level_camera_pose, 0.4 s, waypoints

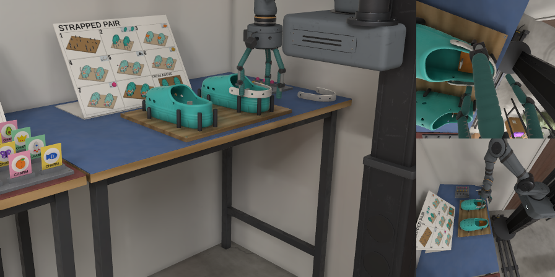R 162 376 1537, 0 100 0, 98 0 20, 112. Base. Camera 449, 0 32 95, 100 0 0
R540594634500600500598500520112 B500500500

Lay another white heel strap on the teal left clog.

R540591634500600500598500520128
